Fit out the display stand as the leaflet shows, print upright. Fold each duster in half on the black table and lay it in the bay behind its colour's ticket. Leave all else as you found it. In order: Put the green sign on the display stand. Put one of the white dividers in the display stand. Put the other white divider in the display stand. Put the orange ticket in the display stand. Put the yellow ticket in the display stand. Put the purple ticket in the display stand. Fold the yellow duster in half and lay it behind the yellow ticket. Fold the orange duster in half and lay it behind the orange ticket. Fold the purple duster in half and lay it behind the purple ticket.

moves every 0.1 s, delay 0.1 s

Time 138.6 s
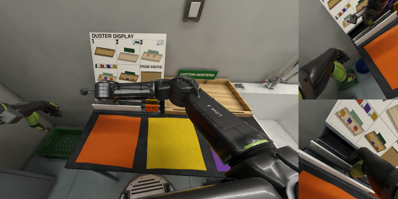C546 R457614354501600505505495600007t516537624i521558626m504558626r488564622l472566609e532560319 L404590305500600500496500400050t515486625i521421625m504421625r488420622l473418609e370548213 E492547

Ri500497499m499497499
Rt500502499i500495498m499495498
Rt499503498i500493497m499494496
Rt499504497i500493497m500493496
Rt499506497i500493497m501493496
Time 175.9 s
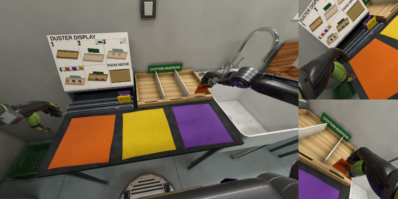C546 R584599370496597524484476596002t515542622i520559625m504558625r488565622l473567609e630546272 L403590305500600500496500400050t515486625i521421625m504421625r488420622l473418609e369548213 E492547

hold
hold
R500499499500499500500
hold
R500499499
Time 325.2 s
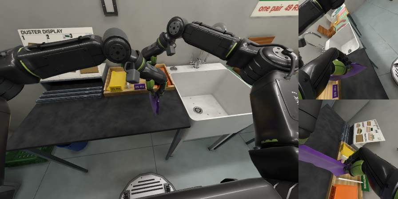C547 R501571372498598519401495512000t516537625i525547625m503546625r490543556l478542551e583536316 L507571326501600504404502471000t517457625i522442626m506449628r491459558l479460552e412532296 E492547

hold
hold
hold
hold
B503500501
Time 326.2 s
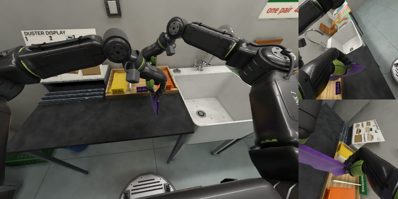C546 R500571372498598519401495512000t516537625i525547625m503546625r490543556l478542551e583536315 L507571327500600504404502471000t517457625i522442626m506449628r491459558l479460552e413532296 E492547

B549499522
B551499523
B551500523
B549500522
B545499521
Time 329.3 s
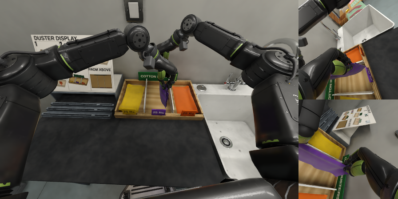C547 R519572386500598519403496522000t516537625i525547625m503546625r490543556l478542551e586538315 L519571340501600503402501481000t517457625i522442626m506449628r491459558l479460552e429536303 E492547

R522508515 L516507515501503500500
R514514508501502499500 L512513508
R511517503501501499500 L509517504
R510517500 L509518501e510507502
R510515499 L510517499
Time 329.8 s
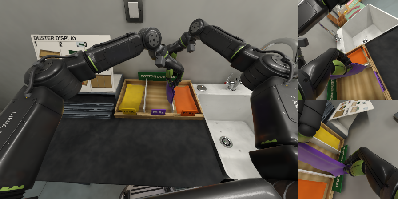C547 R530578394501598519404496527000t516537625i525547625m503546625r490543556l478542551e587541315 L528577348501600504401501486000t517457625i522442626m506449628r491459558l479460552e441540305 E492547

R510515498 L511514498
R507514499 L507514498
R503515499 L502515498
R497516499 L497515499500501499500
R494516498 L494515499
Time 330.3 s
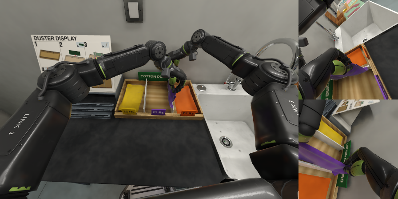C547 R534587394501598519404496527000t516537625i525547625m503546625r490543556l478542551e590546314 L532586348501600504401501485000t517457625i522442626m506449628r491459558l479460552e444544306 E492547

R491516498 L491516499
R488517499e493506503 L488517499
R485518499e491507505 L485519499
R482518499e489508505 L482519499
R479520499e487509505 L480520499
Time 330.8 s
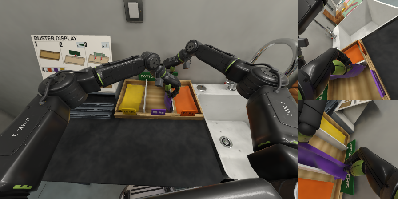C547 R530597394501598519404496527000t516537625i525547625m503546625r490543556l478542551e588550315 L527596349501600504401502486000t517457625i522442626m506449628r491459558l479460552e439550306 E492547

R478520499 L478520500
R478520500 L477521500
R478521499 L477521500e485510497
R478519499 L479520499
R480517499 L480517499
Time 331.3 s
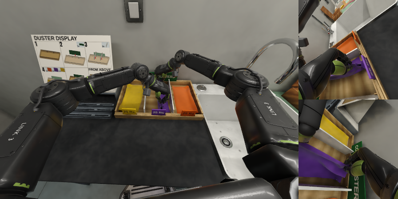C547 R518609394501598519404496527000t516537625i525547625m503546625r490543556l478542551e581555318 L516608349501600504401502486000t517457625i522442626m506449628r491459558l479460552e430557304 E492547

R482515499 L482515499
R483514499 L483513500
R485512499 L485512500
R487510499 L487511499
R492506499 L492506499
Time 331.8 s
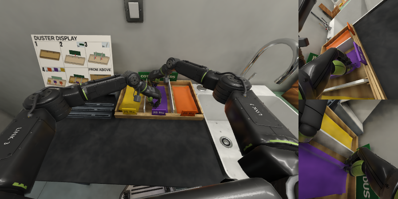C547 R509618395501598519404496527000t516537625i525547625m503546625r490543556l478542551e573560319 L507617349501600504401502486000t517457625i522442626m506449628r491459558l479460552e423562302 E492547

hold
R500499498
R500499498
hold
hold
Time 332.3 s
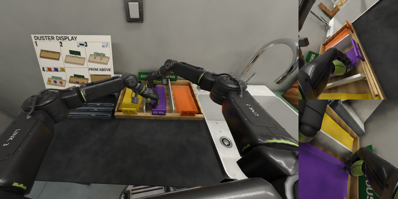C547 R507619395501598519404496527000t516537625i525547625m503546625r490543556l478542551e571561320 L505619349501600504401502486000t517457625i522442626m506449628r491459558l479460552e421563301 E492547

Rt501517493i496494497m502494496l500500501 Lt497514500i502495499m500485498r500501508l500501507
Rt500507497i498502500m503503499r500500503l501498502 Lt497518499i503492499m500481497
Rt500496499i499512501m502513500r500498505l501497507 Lt497521499i503492499m500481496
Rt499491500i501516501m502517500r500497508l501498507 Lt499508500i501496500m500494499
Rt499489501i500515500m501517501r500498506 Lt500500501i499500501m500503501
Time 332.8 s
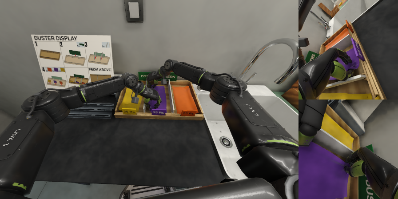C547 R508620395502598519404496527001t516537624i524555625m505552624r490542560l479539555e571561320 L505619349501600504401502486025t514473623i525435625m506431624r491460565l479461559e421563301 E492547

Rt500494500i499507499m502516501r500499505l500500502 Lt501497501
Rt500498500i499501500m502514502r500500502l500500501 Li499501500
Rm502514502
Rm501514502
R492495497500499500500m501514502
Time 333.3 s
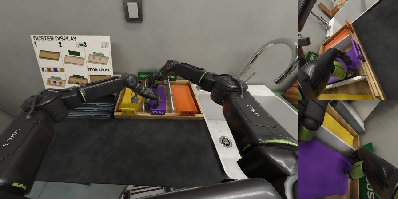C547 R509620395501598519404496528019t515529624i524564626m507561624r490540566l478539559e572562320 L504619349501600504401502486020t515471624i523436625m506435625r491460566l479461559e420563301 E492547

L500498498
R491494498m500513502
R492493498m500513502 L500497499
R492491498m500514502 L500496499
R492486498m500513502 L500491499
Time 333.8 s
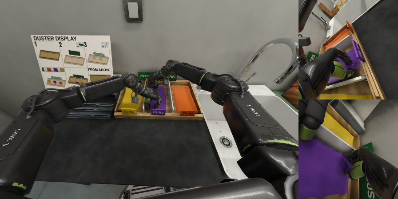C547 R509620395501598519404496528020t515529624i524564626m506564625r490540566l478539559e572562319 L505618349501600504401502486020t515471624i523436625m506435625r491460566l479461559e421563301 E492547

R492478498 L500483498
R492470497e498485502 L499476498
R495468497m501506501e499483501 L498471498
R499463497m501502501e502481500 L498465498
R504458494m500494500e507479500 L496460497
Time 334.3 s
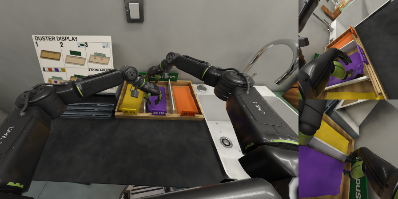C547 R508608395501598519404496527026t515529624i524564626m507575627r490540566l478539559e574556320 L506607349502600504401502486020t515471624i523436625m506435625r491460566l479461559e421558302 E492547

R511458486m499491499e518479495 L488461494
R521469476m499492499e532482489 L476471489
R528481466m500495499 L467482485e469491486
R530488459 L463489482
R527490454 L466490482
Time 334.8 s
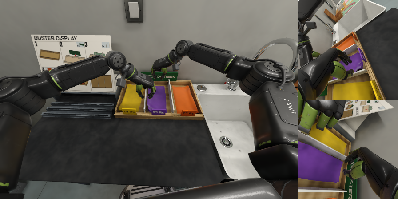C547 R518592383501598519404496527021t515529624i524564626m506565626r490540566l478539559e588546315 L494592344502600504401502486020t515471624i523436625m506435625r491460566l479461559e412550298 E492547

R521496450 L472495481
R515496448 L480496482
R509497446 L487497482
R505498445 L491497482
R504498445e523497475 L492497482
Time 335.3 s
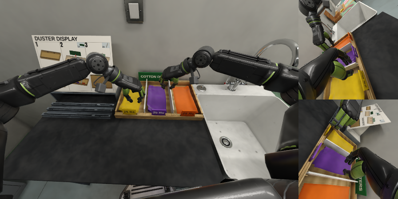C547 R527590356501598520404496527020t515529624i524564626m506564625r490540566l478539559e610544300 L483590335502600504401502486020t515471624i523436625m506435625r491460566l479461559e398549290 E492547

R504498452e517497479 L493498484
R502498463e513500484 L494498488
R501498478e507500491 L497498493
R500500491
hold
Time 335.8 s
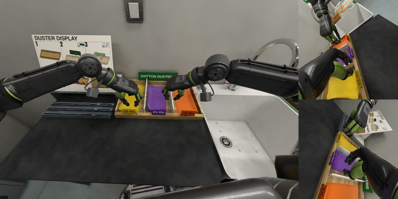C546 R529589338501598519404496527020t515529624i524564626m506564625r490540566l478539559e619543290 L481589329502600504401502486020t515471624i523436625m506435625r491460566l479461559e393549287 E492547

hold
hold
R503492489t500488500i500512500m500512500 L495492493t500512500i500488500m500488500
R506485480t500480500i500520500m500520500 L492485488t500520500i500480500m500480500e492491492
R508481475t500483500 L490482485m500483500e491488490
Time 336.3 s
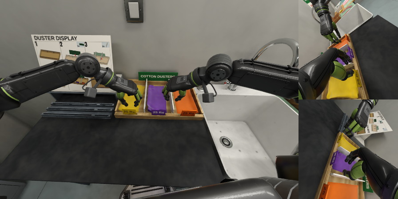C547 R530587334501598519404496527033t515523625i524571626m507571626r490540566l478539559e620543288 L479587327502600504401502486033t515477625i524429625m506429626r491460566l479461559e393548285 E492547

R508481474 L489481484
R509481474500500500500 L488481484
R509480474 L489479485
R509480473 L489481485
R509481474 L489481484
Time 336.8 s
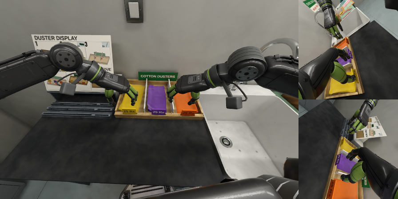C546 R535577321501598520404495527060t515509624i524584626m507584625r490540566l478539559e626542279 L474576320502600504401502486060t515491624i523416625m506416626r491460566l479461559e387543279 E492547

R508483476 L490483486
R506486481 L492485489
R503492489 L495491493
R500497496
hold
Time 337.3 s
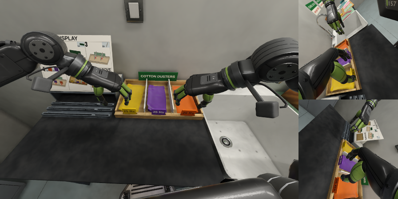C546 R538570312501598519404495527060t515509624i524584626m507584625r490540566l478539559e629543273 L470570315502600504401502486060t515491624i523416625m506416626r491460566l479461559e384540275 E492547

hold
R500499499
hold
hold
hold
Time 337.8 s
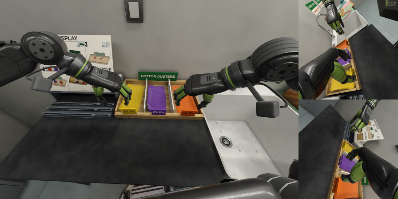C546 R538570312501598519404496527060t515509624i524584626m507584625r490540566l478539559e629542272 L470570315502600504401502486060t515491624i523416625m506416626r491460566l479461559e384540275 E492547

hold
hold
hold
hold
hold
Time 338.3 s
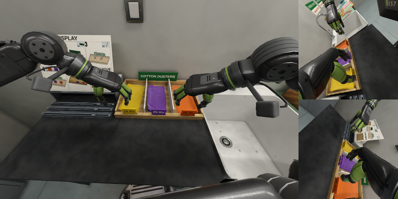C546 R538570312501598519404496527060t515509624i524584626m507584625r490540566l478539559e629542272 L470570315502600504401502486060t515491624i523416625m506416626r491460566l479461559e384540275 E492547

hold
hold
hold
hold
hold
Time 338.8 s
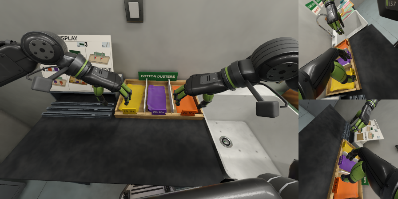C546 R538570312501598519404496527060t515509624i524584626m507584625r490540566l478539559e629542272 L470570315502600504401502486060t515491624i523416625m506416626r491460566l479461559e384540275 E492547

done
